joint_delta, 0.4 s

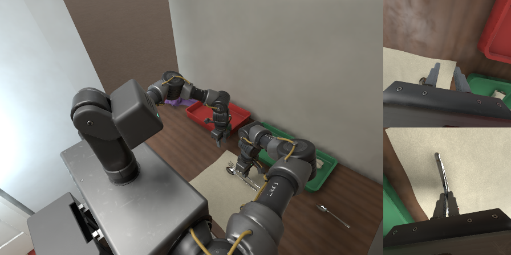R joints 84 -2 -112 73 -68 1 76, 528 -19 885, 0 0 -100, -100 1 0, 7. L joints 88 18 -112 77 -66 2 60, 587 187 909, 3 0 -100, 100 1 3, 34. Torso joints 823. Base. Camera 10 -310 1755, 44 58 -68, 73 -67 -9

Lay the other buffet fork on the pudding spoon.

R486485493476510497487497 L500500500501500500500500 B500500500
